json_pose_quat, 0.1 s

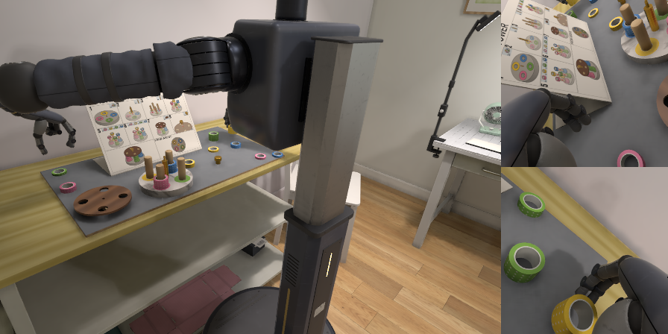R 608 -264 65, 0 0 -100, 99 12 0, 41, tips 15 18 124, 24 74 125, 6 74 125, -10 41 58, -21 41 53. L 530 459 162, 0 0 -100, -26 97 0, 59, tips 15 -10 125, 24 -84 125, 7 -84 126, -10 -40 66, -21 -39 60. Base. Camera -491 569 550, 67 -59 -45, -64 -77 4
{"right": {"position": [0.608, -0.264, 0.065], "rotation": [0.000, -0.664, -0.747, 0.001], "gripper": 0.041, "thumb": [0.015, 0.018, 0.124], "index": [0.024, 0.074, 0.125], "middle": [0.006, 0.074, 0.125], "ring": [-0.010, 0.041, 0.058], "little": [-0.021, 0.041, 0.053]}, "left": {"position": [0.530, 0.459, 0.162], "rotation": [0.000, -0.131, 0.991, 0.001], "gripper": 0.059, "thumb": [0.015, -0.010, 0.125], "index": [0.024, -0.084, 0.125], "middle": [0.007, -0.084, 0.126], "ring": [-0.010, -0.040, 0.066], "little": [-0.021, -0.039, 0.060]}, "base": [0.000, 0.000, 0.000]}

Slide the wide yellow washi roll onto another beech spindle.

{"right": {"position": [0.602, -0.255, 0.110], "rotation": [0.000, -0.630, -0.776, 0.001], "gripper": 0.026, "thumb": [0.015, 0.025, 0.123], "index": [0.024, 0.070, 0.124], "middle": [0.006, 0.072, 0.125]}, "left": {"position": [0.530, 0.460, 0.162]}}
